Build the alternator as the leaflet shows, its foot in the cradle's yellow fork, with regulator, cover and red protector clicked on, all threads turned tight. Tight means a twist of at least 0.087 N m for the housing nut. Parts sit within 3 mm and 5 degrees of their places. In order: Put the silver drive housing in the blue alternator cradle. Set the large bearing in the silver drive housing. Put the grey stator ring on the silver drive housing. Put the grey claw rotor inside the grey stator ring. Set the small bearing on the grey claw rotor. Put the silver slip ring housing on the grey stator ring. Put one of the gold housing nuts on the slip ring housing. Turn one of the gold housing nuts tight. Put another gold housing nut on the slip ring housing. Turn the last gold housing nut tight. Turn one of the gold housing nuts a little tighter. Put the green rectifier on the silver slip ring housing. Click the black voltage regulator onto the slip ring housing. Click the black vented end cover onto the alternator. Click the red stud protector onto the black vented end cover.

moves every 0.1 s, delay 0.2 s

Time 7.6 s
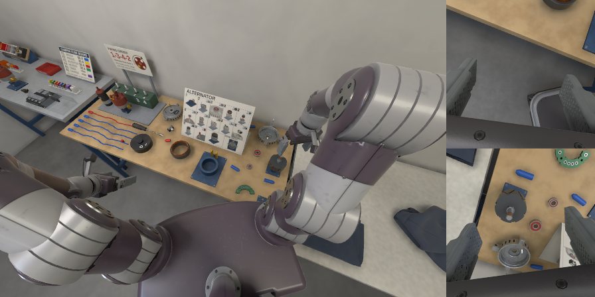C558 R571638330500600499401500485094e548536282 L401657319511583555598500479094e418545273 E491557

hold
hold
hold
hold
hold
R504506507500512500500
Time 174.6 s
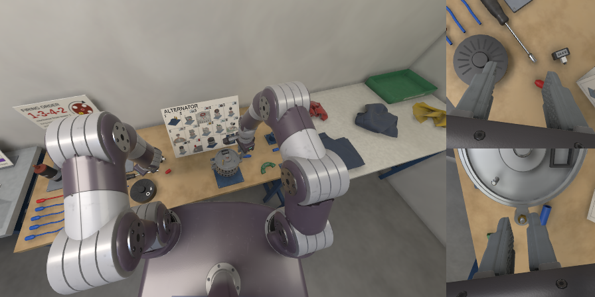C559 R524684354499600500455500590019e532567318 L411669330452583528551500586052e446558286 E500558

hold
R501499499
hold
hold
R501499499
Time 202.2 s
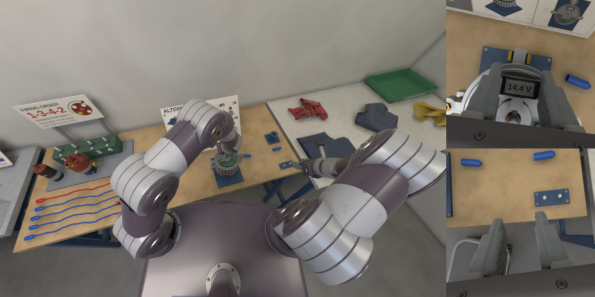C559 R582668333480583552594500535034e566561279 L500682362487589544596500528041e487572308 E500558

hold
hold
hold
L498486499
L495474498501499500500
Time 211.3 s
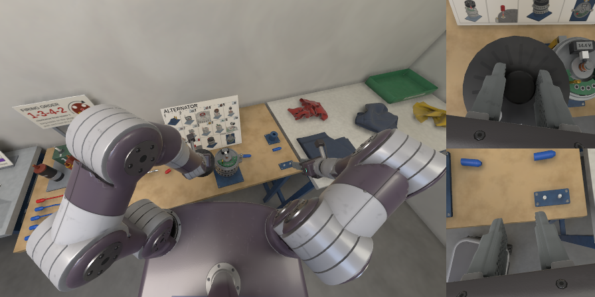C559 R582668333481583552594500535034e566561279 L476660337497581559600501503035e464550280 E500558

hold
hold
hold
L499500500
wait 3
Re500501500 L512499507e510499511
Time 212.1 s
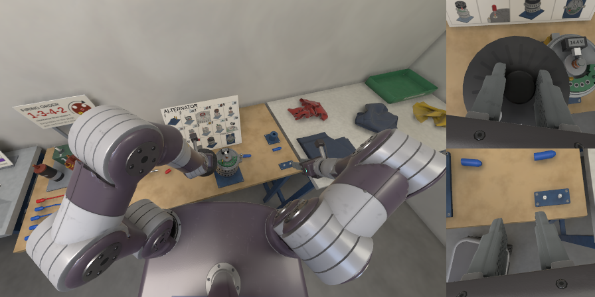C559 R582668333480583552594500535034e566561279 L477660338499581559600500502035e463550280 E500558

L525499515
L533500520
L536500521
L538499522
L536500521501501499500
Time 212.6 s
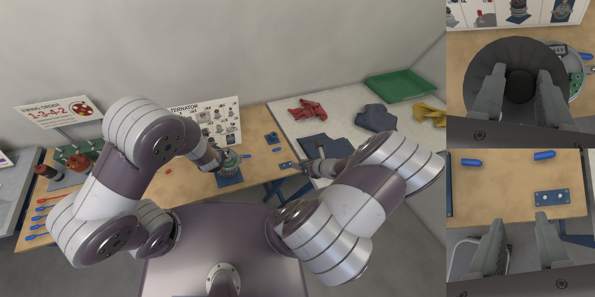C559 R582669333481583552594500535034e566562279 L487661344498581558600501502035e470551286 E500558

L529506517
L521513512
L511518506
L503519501
L499512499
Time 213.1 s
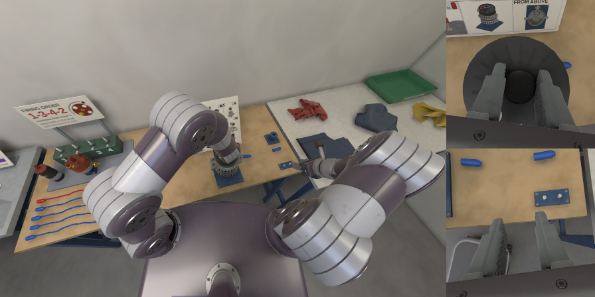C559 R582669333481583552594500535034e566562279 L503665354499581559600500502035e482556295 E500558

hold
hold
hold
hold
hold
L498499498
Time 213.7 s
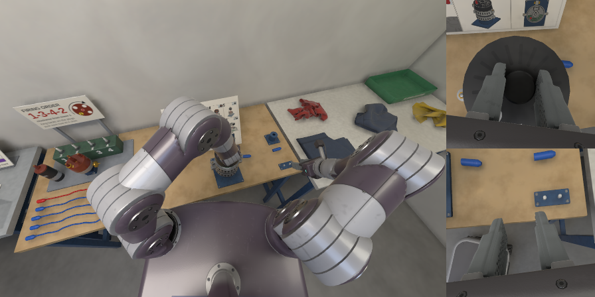C559 R582669333480583552594500535034e566562279 L504670354499581559600500502035e484561297 E500558

hold
L499499499
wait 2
L499503499
L499507499
L499508499
L499507499
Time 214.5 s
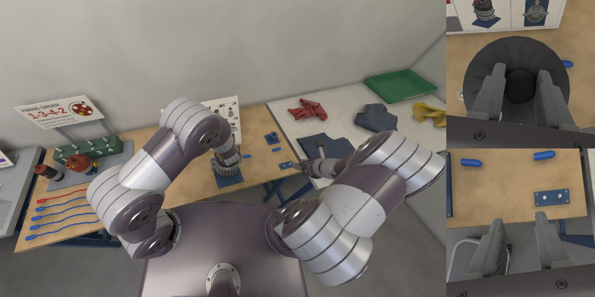C559 R582669333480583552594500535034e566562279 L503670354499581559600500502035e484561297 E500558

L499504499
hold
hold
L499503499
L499507499
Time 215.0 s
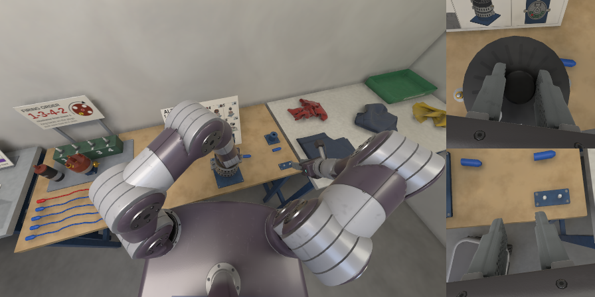C559 R582669333480583552594500535034e566562279 L503673354499581559600500502035e485564298 E500558

L499508499
L499507499
L499510499
L499513500499500500500
L499513500
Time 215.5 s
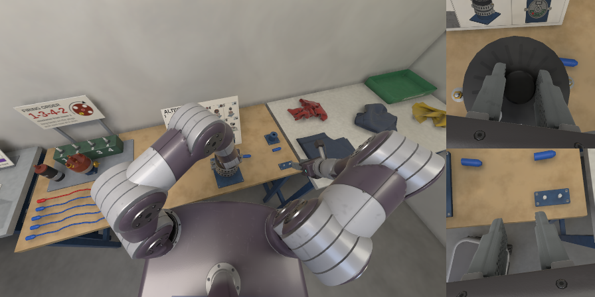C558 R582669333480583552594500535034e566562279 L504676354499580560600500502035e486566299 E500558

hold
hold
hold
L499509500
L499505500
L499501500
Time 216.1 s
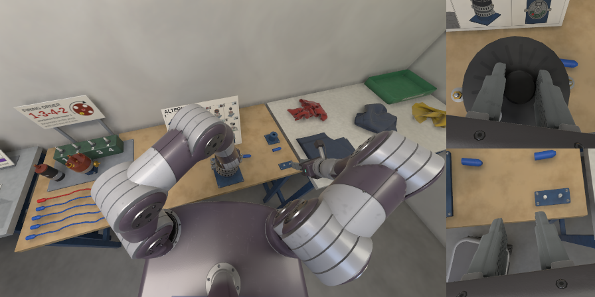C558 R582669333481583552594500535034e567562280 L504676354499579561600500502035e487567300 E500558

L499498500
hold
L499497500
hold
hold
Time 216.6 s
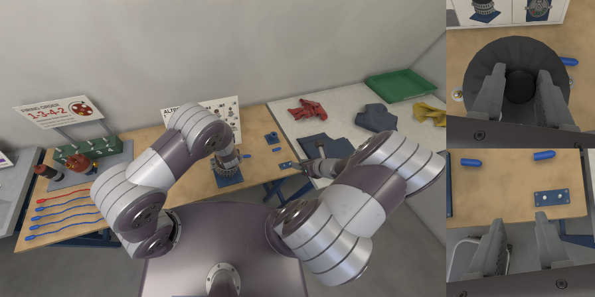C559 R582669333480583552594500535034e566562279 L503676353499581559600500502035e486566298 E500558

L499497500500500500511
hold
hold
L499500499
hold
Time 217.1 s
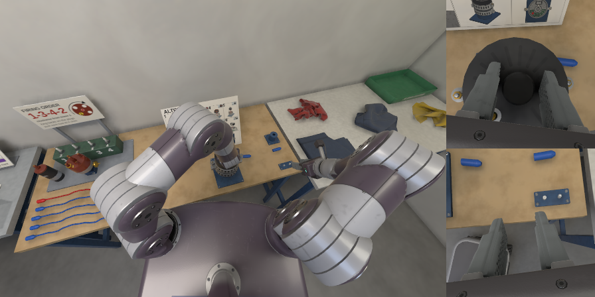C559 R582669333480583552594500535034e566562279 L503675354499581559600500502046e486565298 E500558

hold
L498487499
L495475498
L482471493500497500500
L468474489500494500496
L456484485501492501500
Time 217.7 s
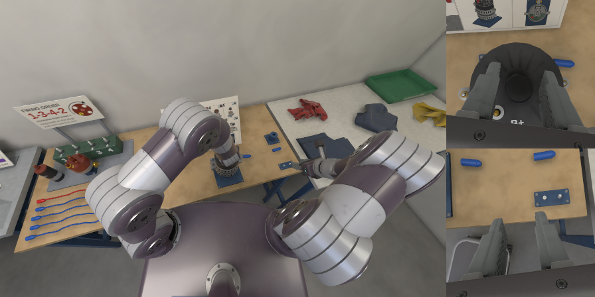C559 R582669333480583552594500535034e566562279 L502669353499581559600500502046e484561297 E500558

L448494482501490501500
L445499481500489500500
L445500481500488500497
L445500481500486501500
L445500480500485501500
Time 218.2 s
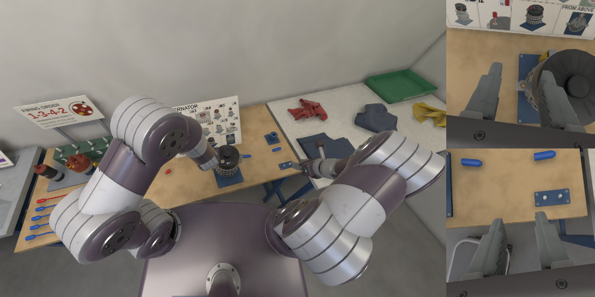C559 R582669333480583552594500535034e566562279 L475663344488580558598499521039e468553287 E500558

L445500479500484501500
L444500480500483501497
L445500480500482501500
L446500480500481501500
L448500480500480502500
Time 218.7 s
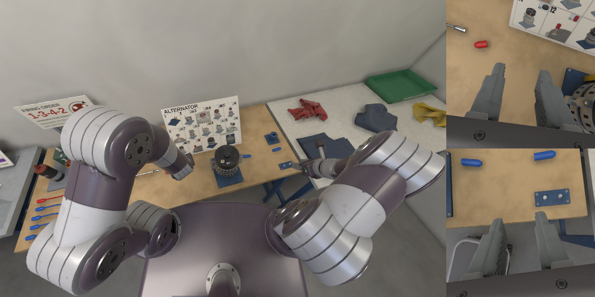C559 R582669333480583552594500535034e566562279 L449663334474580553589499545036e459551282 E500558

L450500481500480502500
L451500481500480501500
L450500481500480501500
L451500481500480501500
L451500481500480501500
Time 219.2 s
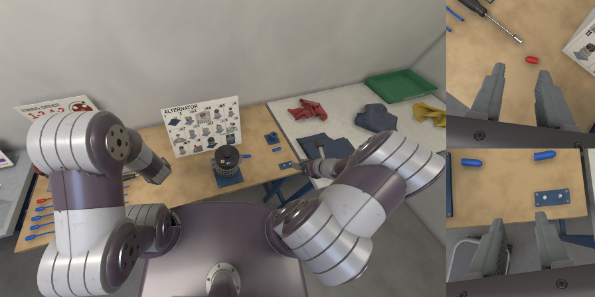C559 R582669333480583552594500535034e566562279 L420663323455580540566500575036e449551281 E500558

L452500480500480501500
L452500480500481502500
L452502480500481502500
L453506481500480501500
L454515481500481501500
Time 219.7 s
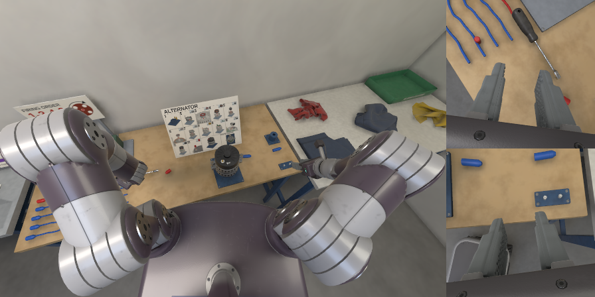C559 R582669333480583552594500535034e566562279 L397663314445580524540500592036e441552281 E500558

L455524481500482501500
L461533483500485501500
L469541486499488501500
L477547489499492501500
L483550492500494501500
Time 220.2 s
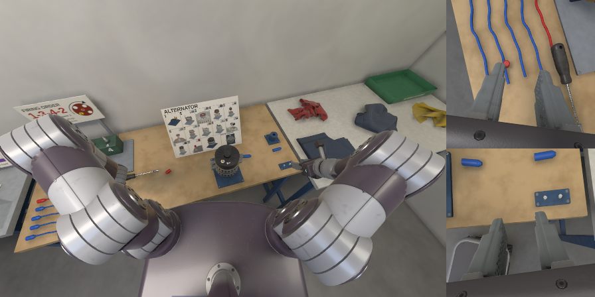C559 R582669333480583552594500535034e567562279 L373678304440580505508500600036e422566289 E500558

L486551493501495501500
L487550493500496501500
L490541494500497501500
L493530496500498501500
L497515497
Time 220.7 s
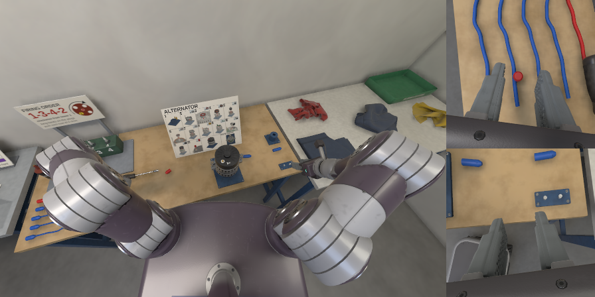C559 R582669333480583552594500535034e567562279 L365702301439579499500501600036e412586293 E500558

L500504498
L501500499501500500500
hold
hold
hold
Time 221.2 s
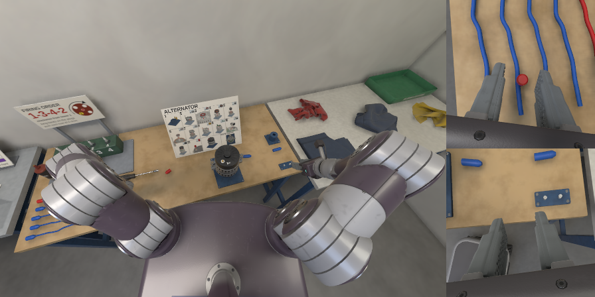C559 R582669333481583552594500535034e567562279 L364708300438579499499500600036e409594294 E500558

hold
L501499500
L502499500
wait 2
L500500500
hold
L498503501
L494509502
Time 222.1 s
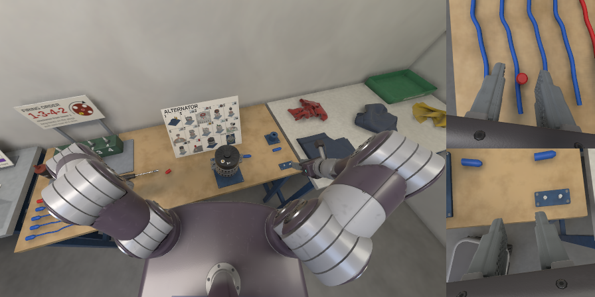C559 R582669333481583552594500535034e567562279 L364708300438579499499500600036e409594294 E500558

L492515503
L493518503
L496517502
L499515500
L500510500
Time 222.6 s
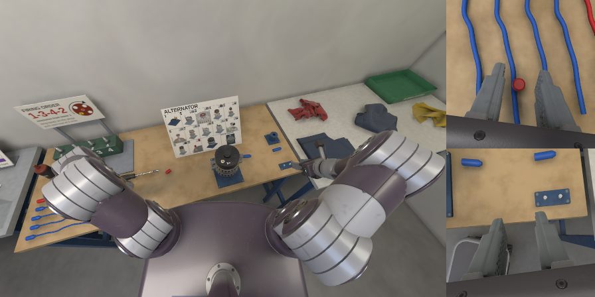C559 R583669333481583552594500535034e567562279 L361715301439579499498500600036e407602295 E500558

L501504500
hold
hold
L500499499500500500464
hold
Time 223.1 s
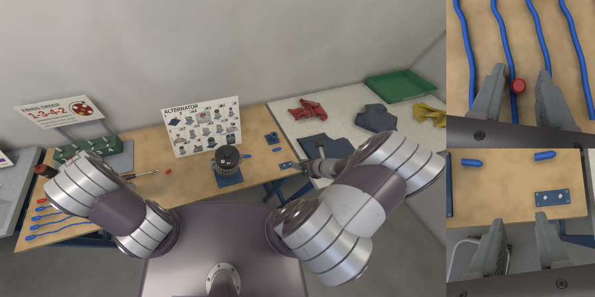C559 R582669333481583552594500535034e567562279 L360719302438579499499500600036e406605296 E500558

hold
hold
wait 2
L503486500
L505471501500501500500
L509458503500503500500
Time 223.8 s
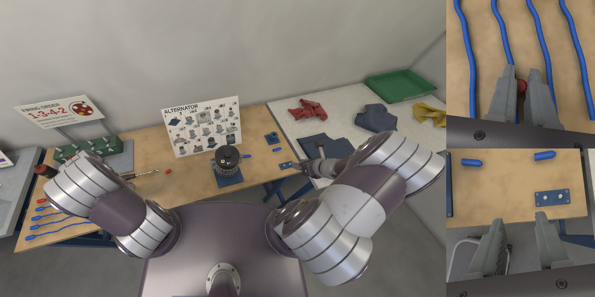C559 R582669333481583552594500535034e567562279 L360719302438579499499500600015e406605296 E500558

L513451504500505500500
L515448504500505500500
L515448504500505500500
L515448505500505500500
L517449506499506500500
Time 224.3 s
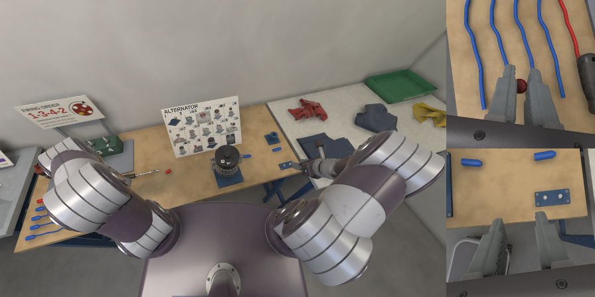C559 R582669333481583552594500535034e567562279 L366697303438579503505500600015e413584293 E500558

L523454511499509500500
L531461515500513500500
L537473519500516500500
L541485522500518500500
L543494524500519500500
